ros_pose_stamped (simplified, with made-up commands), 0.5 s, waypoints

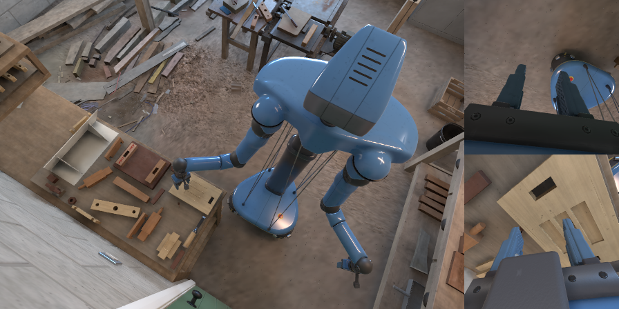R 383 -510 918, 16 3 -99, -90 42 -13, 61. L 320 501 875, 1 0 -100, 24 -97 0, 45. Base. Camera 675 -97 2443, -37 -15 -92, -49 87 5
right_pose: {position: {x: 0.3829, y: -0.5102, z: 0.9180}, orientation: {x: -0.536, y: 0.841, z: -0.029, w: 0.074}}
right_gripper: {position: 0.0606}
left_pose: {position: {x: 0.3195, y: 0.5013, z: 0.8749}, orientation: {x: -0.993, y: -0.121, z: -0.004, w: 0.001}}
left_gripper: {position: 0.0454}
base: {forward: 0.0000, left: 0.0000, turn_left: 0.000}

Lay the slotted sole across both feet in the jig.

right_pose: {position: {x: 0.3672, y: -0.4343, z: 0.8943}, orientation: {x: -0.707, y: 0.708, z: 0.001, w: -0.001}}
left_pose: {position: {x: 0.3197, y: 0.5013, z: 0.8748}, orientation: {x: -0.993, y: -0.121, z: -0.004, w: 0.000}}
base: {forward: 0.0000, left: -0.0001, turn_left: 0.000}
